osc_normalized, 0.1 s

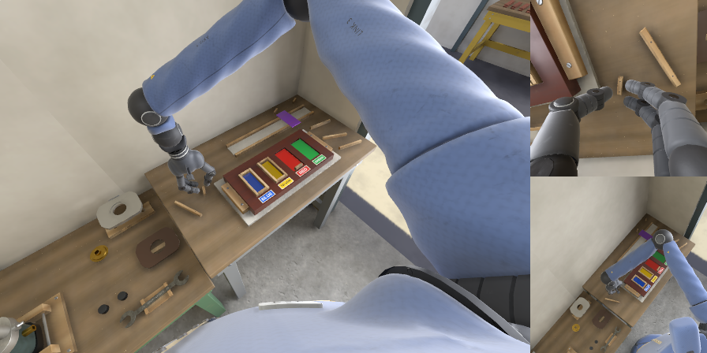R 649 107 55, 2 -12 -99, -12 99 -12, 19, tips 0 -21 176, 15 20 178, -15 20 178. Base. Head -13 53. Camera 130 -19 744, 58 -13 -80, -23 -97 0

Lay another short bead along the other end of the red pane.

[-0.004, -0.002, -0.052, 0.000, 0.000, 0.000, 0.75, 0.000, 0.000, 0.000, 0.000, 0.000, 0.000, 0.000, 0.000, 0.000, 0.000, 0.000, 0.000, 0.000, 0.000]
